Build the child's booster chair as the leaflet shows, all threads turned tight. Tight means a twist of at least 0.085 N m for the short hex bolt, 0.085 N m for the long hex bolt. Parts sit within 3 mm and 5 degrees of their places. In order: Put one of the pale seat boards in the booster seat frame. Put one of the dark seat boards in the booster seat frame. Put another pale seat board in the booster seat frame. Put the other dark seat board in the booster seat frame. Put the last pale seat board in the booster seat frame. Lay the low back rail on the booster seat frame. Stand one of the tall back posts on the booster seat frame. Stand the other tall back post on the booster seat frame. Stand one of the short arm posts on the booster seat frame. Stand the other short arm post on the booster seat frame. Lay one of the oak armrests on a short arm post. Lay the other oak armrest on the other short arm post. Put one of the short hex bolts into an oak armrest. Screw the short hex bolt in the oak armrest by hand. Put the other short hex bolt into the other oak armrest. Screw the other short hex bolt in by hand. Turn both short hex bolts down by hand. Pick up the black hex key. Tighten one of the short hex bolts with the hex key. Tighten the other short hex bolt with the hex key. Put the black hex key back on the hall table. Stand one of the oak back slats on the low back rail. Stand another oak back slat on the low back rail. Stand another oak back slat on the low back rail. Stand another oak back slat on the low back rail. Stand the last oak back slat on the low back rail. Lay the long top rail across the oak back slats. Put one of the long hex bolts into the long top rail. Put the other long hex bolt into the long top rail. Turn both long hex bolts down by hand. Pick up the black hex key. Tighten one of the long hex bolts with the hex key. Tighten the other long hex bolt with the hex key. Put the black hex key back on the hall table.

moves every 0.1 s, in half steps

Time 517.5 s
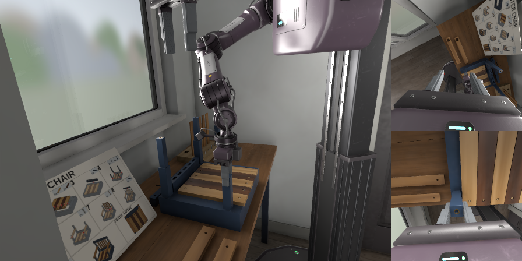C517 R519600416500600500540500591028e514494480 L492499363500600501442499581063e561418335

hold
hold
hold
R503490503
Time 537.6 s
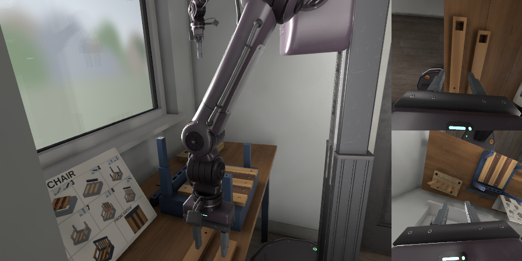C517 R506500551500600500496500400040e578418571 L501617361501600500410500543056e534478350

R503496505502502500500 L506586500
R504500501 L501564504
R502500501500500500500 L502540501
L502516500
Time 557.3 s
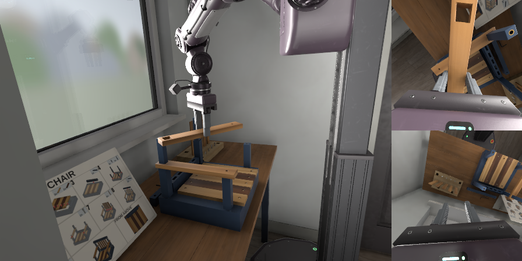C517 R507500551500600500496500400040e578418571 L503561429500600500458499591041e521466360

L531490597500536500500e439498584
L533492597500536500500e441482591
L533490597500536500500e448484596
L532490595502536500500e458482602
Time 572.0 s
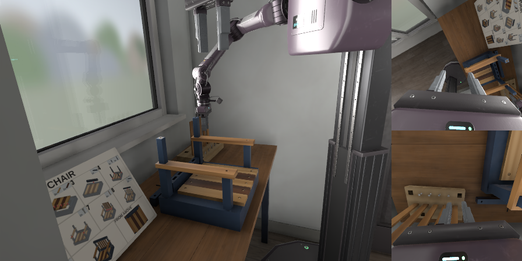C517 R508595546501600500465500406024e554469566 L508500371500600500444500583053e577419342

R493586555500520502500
R494590543500516502500
R497588528500512502500
R501572512
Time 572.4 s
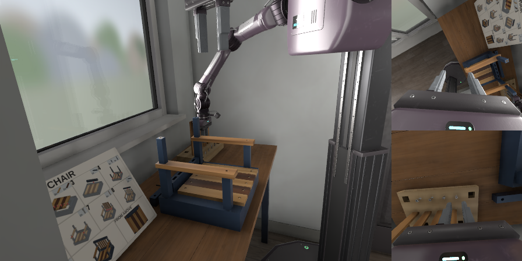C517 R506615556500600500453500412024e548482558 L508500371500600500444500583053e577419342

R502548501
R501522498
hold
R502498500
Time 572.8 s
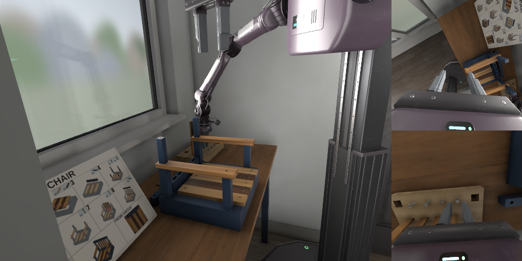C517 R506622556500600500453500412024e547488554 L508500371500600500444500583053e577419342

hold
hold
hold
hold
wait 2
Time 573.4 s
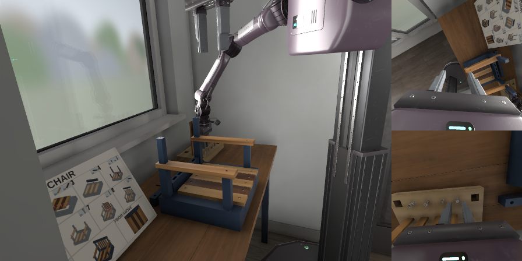C517 R506622556500600500453500412024e547488554 L508500371500600500444500583053e577419342

R501512498
R501528498
R501532496
R501526498498500500500
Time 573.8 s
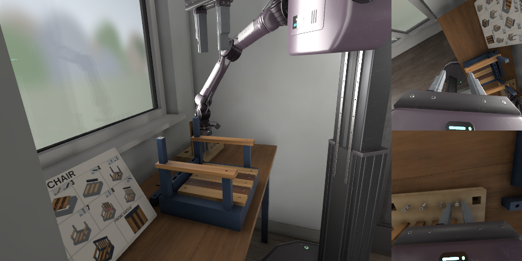C517 R506628556500600500453500412024e546493551 L508500371500600500444500583053e577419342

R502514500
hold
R501496498
hold
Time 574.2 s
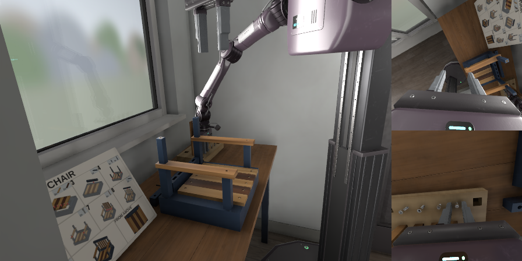C517 R506629556500600499453499412024e546495549 L508500371500600500444500583053e577419342

R502496500500500500476
hold
R501498498
hold
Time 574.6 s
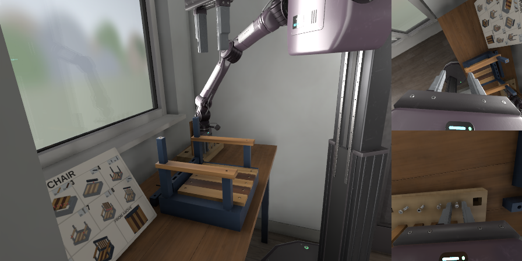C517 R506629556500600499453499412017e546495549 L508500371500600500444500583053e577419342

hold
hold
R504494499
R502480500
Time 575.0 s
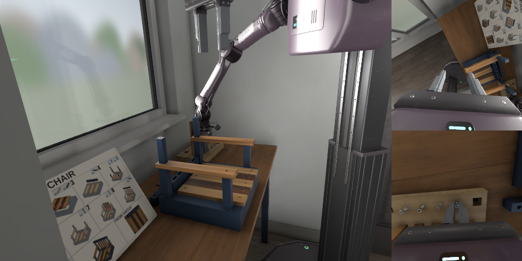C517 R506629556500600499453499412008e546495549 L508500371500600500444500583053e577419342

R502464500
R502452500
R503442497
R504424493e506444533
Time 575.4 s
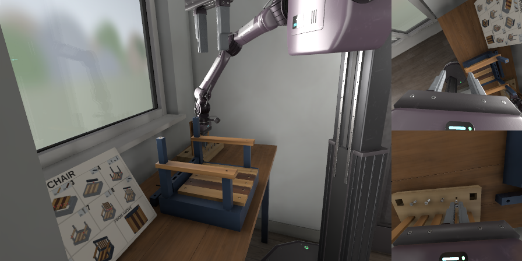C517 R506619556500600499453499412008e548486556 L508500371500600500444500583053e577419342

R504408484500496500500
R505404470502490500500
R507406455501484498500
R509414438500480498500
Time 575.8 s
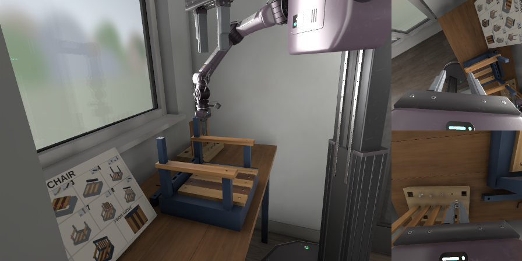C517 R506597548500600500461500408008e554473565 L508500371500600500444500583053e577419342

R510424425500476500500
R509438413500472500500
R511448406500470498500e478488487
R512454402500468498500e468490479
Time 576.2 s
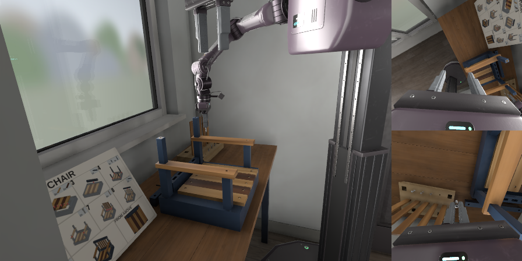C517 R508584529500600500482500402008e554468566 L508500371500600500444500583053e577419342

R512458400500468500500e463490474
R512458402500468500500
R512458402500468500500
R512458402500468500500
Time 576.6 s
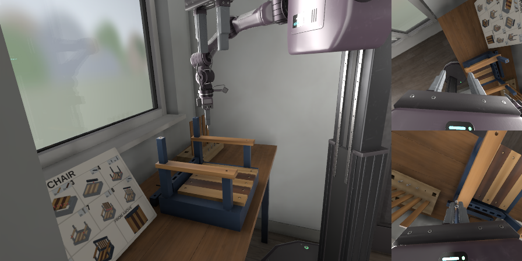C517 R510575507500600500507500400008e546466561 L508500371500600500444500583053e577419342

R512458402500468500500
R510458402500468500500e446490443
R510458402500468500500e447484437
R512458402500468500500e450486432
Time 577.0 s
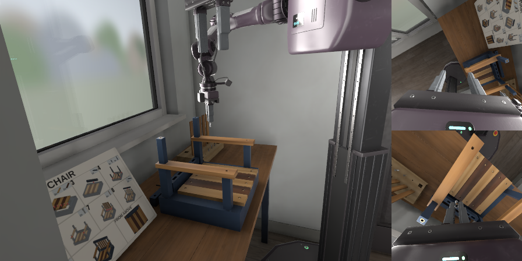C517 R511566488500600500528500404008e536464549 L508500371500600500444500583053e577418342

R512458402500468498500e453488427
R513458404500468498500e455486423
R511456404500468500500
R510456402500468500500
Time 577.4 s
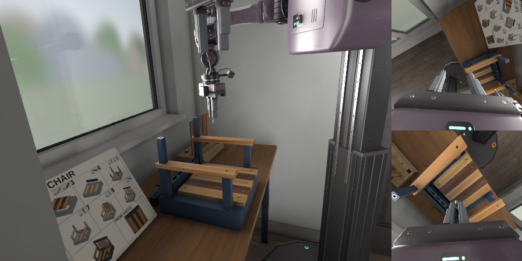C517 R513556464500600500554500416008e526460533 L508500371500600500444500583053e577419342

R513458404500468500500e470464408
R513458404498468500500e479442400
R511458404498468500500e488444398
R511460404500468500500e495462400
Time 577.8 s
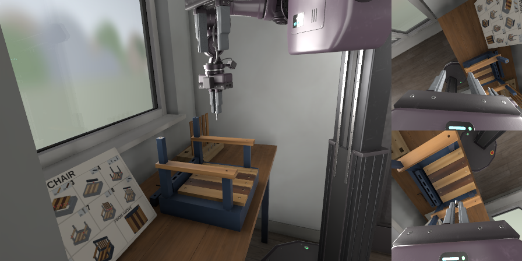C517 R515548444500600500571500430008e521450512 L508500370500600500444500583053e577419342

R513464404500468500500
R511480404498468500500
R510504411498468500500
R510538427498474500500
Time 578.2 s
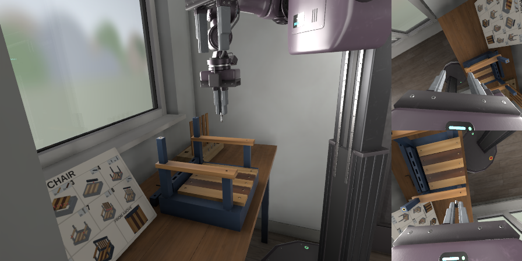C517 R517545420501600500587500452008e522448491 L509500370500600500444500583053e577419342

R508568449498482500500e513540429
R503590472498490500500e511548448
R502600491499496502500e507568469
R502602501
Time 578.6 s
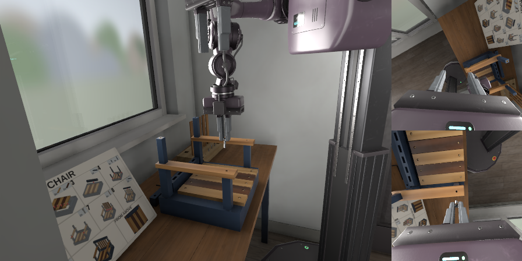C517 R518566414500600500591500458008e524459480 L508500370500600500444500583053e577418342

R501596506500500500500
R501574504
R503550503
R503524503
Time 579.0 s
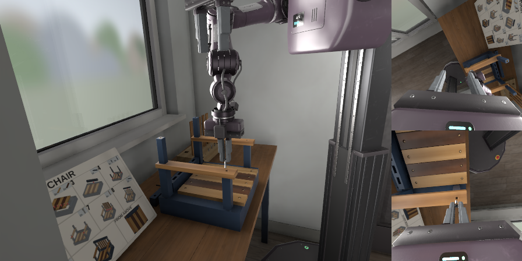C517 R518580415501600501591500458008e526471477 L508500370500600500444500583053e577418342

hold
R501498504
hold
hold
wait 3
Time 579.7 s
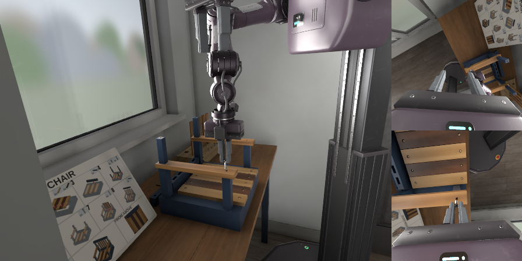C517 R518581415501600501591500458008e526471477 L508500370500600500444500583053e577418342

hold
hold
R503500505
R506504507
R506506507498500500500
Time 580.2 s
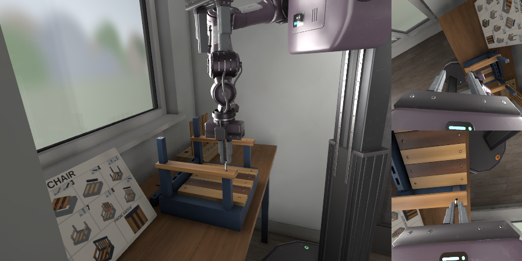C517 R518582415500600500591500458008e526472477 L508500370500600500444500583053e577418342

R506506507
R505508505
R503508503
R502508501
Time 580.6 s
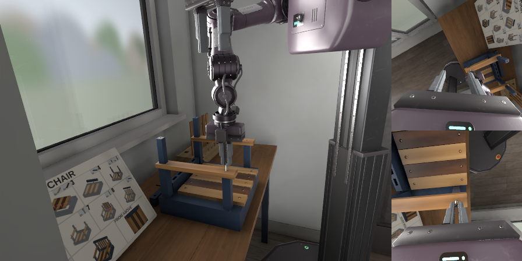C517 R519583416500600500591500458008e526473478 L508500370500600500444500583053e577418342

R502508501
R503508503
R501508504
R501508504
